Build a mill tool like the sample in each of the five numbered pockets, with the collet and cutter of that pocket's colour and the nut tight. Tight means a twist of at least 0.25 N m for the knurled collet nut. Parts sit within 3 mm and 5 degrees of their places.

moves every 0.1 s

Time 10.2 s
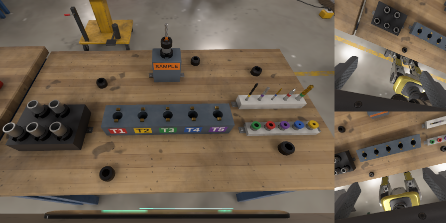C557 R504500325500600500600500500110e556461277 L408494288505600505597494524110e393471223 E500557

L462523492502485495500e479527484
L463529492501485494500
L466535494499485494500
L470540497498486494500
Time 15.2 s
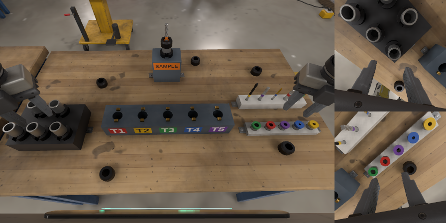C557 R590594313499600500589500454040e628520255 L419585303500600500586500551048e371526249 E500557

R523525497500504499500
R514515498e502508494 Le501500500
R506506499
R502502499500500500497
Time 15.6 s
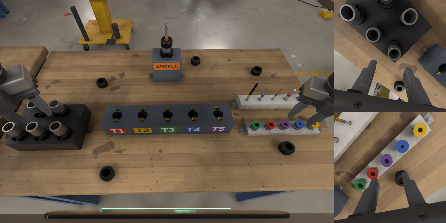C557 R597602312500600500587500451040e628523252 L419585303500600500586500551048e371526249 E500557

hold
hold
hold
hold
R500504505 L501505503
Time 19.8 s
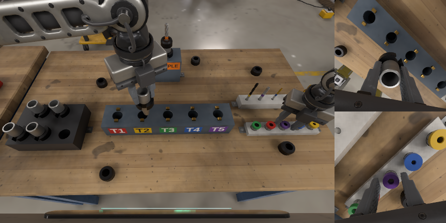C557 R597618316500600500587500450037e626525262 L485580315499600500586501551032e417530305 E500557

L553504507
L552503508
L552503508
L552503508
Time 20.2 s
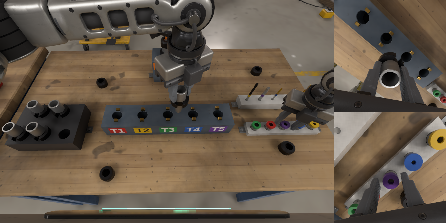C557 R597618316500600500587500450037e626525262 L511582318499600500586501551032e439531310 E500557

L552503508
L551503508
L548504507
L541505507
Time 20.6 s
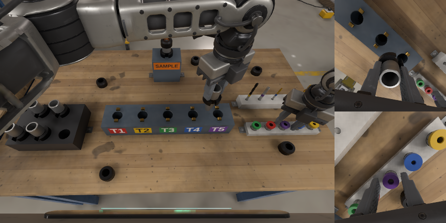C557 R597618316500600500587500450037e625525262 L533584321499600500586501551032e462531308 E500557

L527507505
L514508503
L505505502
hold
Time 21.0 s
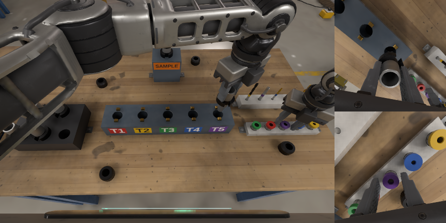C557 R597618316500600500587500451037e626526262 L541588323500600500586500551032e471532305 E500557

hold
hold
L499504500
L499511500
L499521500
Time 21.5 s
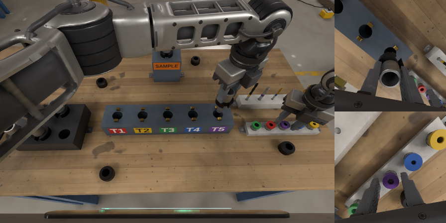C557 R597618316500600500587500450037e626526262 L541590323500600500586500551032e471533305 E500557

L500527500
L500526499
L500520500
L500515500
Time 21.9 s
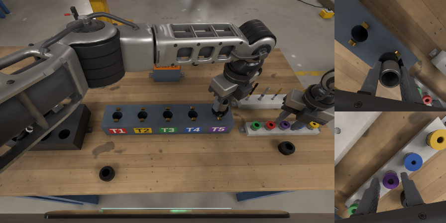C557 R597618316500600500587500450037e626526262 L541601323500600500586500551032e471539304 E500557

L500511499
L500508500
L500506500
L500503500
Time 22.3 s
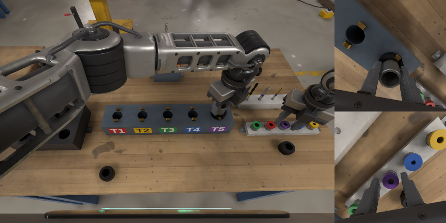C557 R597618316500600500587500450037e626526262 L541606323500600500586500551032e472541303 E500557

hold
hold
R500500500500500500463 L500502500500500500512
hold
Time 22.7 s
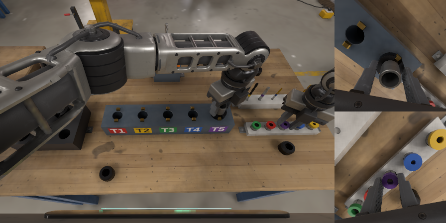C557 R597618316500600500587500450026e626525262 L541606323500600500586500551044e472541303 E500557

hold
hold
L499497500
L499490500
R500497500 L500481500
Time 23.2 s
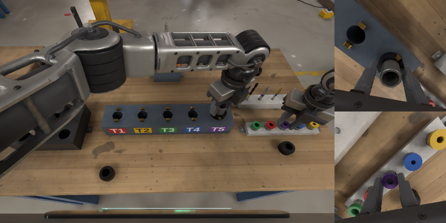C557 R597618316500600500587500450026e626526262 L541604323500600500586500551044e472540304 E500557

R500491500 L500473500
R498479500 L492472500
R495467501 L478477501
R485461502 L463485501
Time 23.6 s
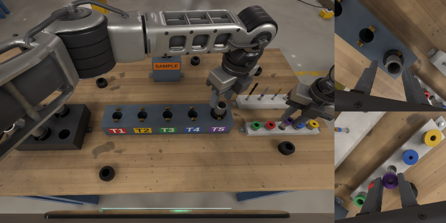C557 R596610317500600501587500451026e626524258 L536594323500600501586500551044e466535307 E500557

R472462503 L452492501
R461468505 L446497501499499500500
R454476505e490488527 L445499501e446503503
R450482506e486487533 L445501501e446504498
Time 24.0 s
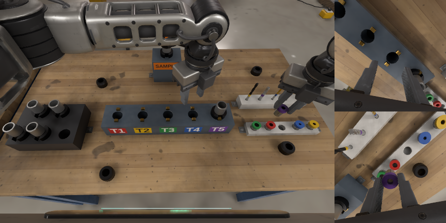C557 R581596318500600501587500450026e624520264 L514591323500600500586499552044e443534310 E500557

R449486506e482489536 L444502501
R447489506e477491539 L445502501
R447490506e473491539 L445502501
R450491505 L445503501500500500503
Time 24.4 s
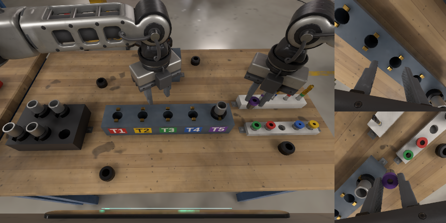C557 R558591321501600500587500450026e615516281 L490592324501600500586499552044e420535306 E500557

R454491505 L445503501
R463493504 L445502501499500501500
R476496503 L446501501
R487497501 L446501501
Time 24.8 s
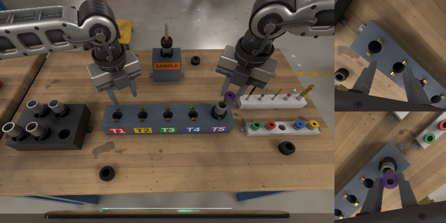C557 R542588323500600500587500450026e605514292 L466593324500600500586500552047e400534295 E500557

L446502501
L445502501
L445502501
L446502501
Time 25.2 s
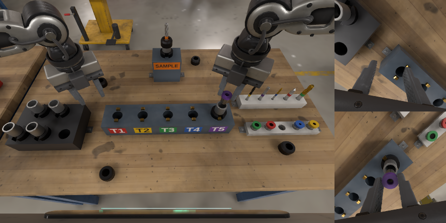C557 R541587323500600500587500450026e604513292 L442593324500600500586500551047e385532281 E500557

L446502501500499500500
L447501501e482492470
L451501501e486492474
L461501501
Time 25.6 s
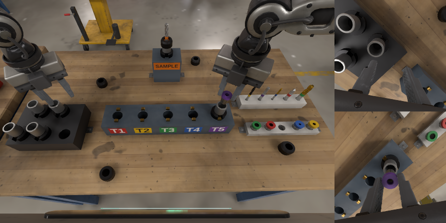C557 R541587323500600501587500450026e604514292 L419594325501600500585499552047e377529267 E500557

L474501500
L486500500
L495500500
hold
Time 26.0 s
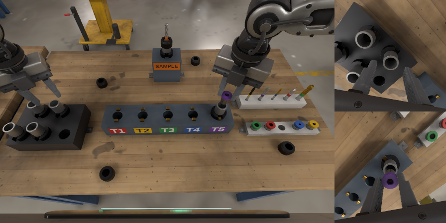C557 R541588323500600500587500450026e604514292 L412595325501600500585500552047e375529263 E500557

hold
R500505501 L501506500500500501500
R500510501499499500500 L501514501
R500516500 L501522501
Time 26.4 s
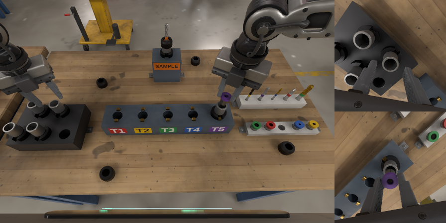C557 R541589323500600500587500451026e603515293 L412596325500600500585500552047e375530264 E500557

R500519500 L500525500
R500517500 L500522500
R500513500 L500516500501500500500
R500509500 L500509500
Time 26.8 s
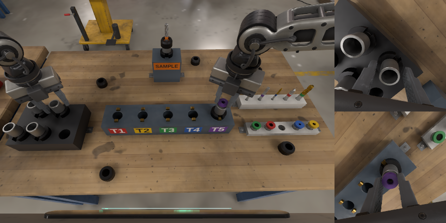C557 R541597323500600500587500451026e603518294 L412607325500600500585500552047e376532266 E500557

R500507499
R500504500
hold
hold
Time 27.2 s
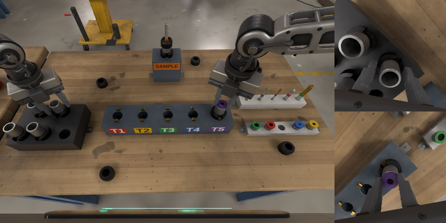C557 R541598323500600500587500451026e602519295 L412608325500600500585500552047e376533266 E500557

R500503500500500500512 L500500500500500500460
L500500500500500500460
L500500500500500500468
hold
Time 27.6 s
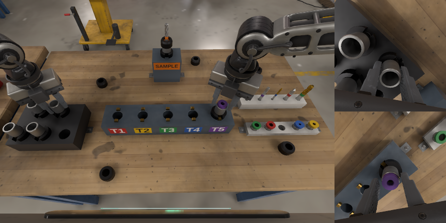C557 R541599323500600500587500451038e602519294 L412607325500600501585500552032e376533265 E500557

R500497500 L500497501
R500491500 L500491500
R504486500 L500479501
R510484499e508490492 L500465500
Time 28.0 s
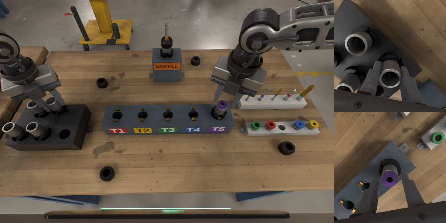C557 R542595323500600500587500451038e603518293 L412602325500600500585500552032e376532265 E500557

R521489498e517492484 L502454500
R535498497e523499477 L503449500
R546506495e529505469 L508451500
R549511495e527507467 L518458500
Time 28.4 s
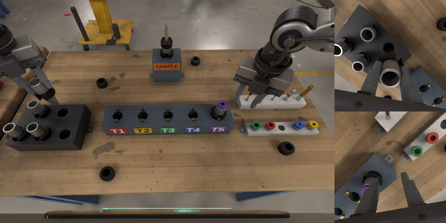C557 R555594322500600500587500451038e613517284 L413584325500600501585500552032e375527264 E500557

R550515495e524508467 L530472499e507493517
R550516496 L541488499
R550517496 L549498499
R550518496 L552504499
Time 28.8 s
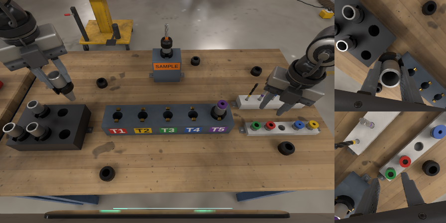C557 R580602320500600500587500451038e622521269 L433577324499600500585500552032e379525273 E500557

R550516496500499500500 L552504499
R550516495 L552504498
R547516495 L553503498e530501534
R543515496 L553503499e533500533
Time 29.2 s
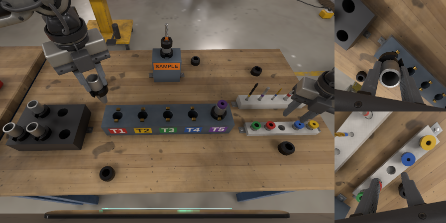C557 R601609318499600500588500452038e627524258 L456579324499600500585501552032e391527288 E500557

R534511497 L552503499e536502531
R523507498 L552504498e539502529
R512504499 L552504498
L552503499
